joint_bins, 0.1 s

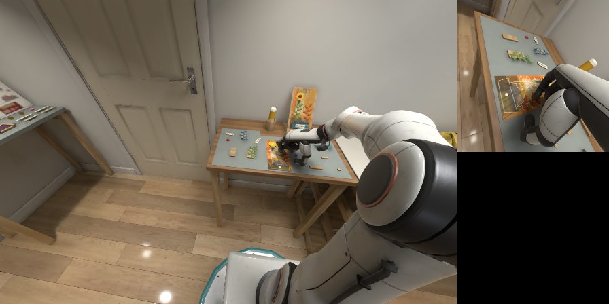R joints 22 4 110 23 68 -107, 562 -63 13, 0 0 -100, 70 71 0, 27, tips 24 33 155, 23 101 156, 9 62 106, -14 57 94, -30 55 84. Torso joints 247. Base. Camera 23 166 536, 72 9 -69, 12 -99 0

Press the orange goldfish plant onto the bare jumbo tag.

128 128 128 128 128 128 51 128 128 128 128 128 128 128 128 128 128 128 128 128 128 128 128 128 128 128
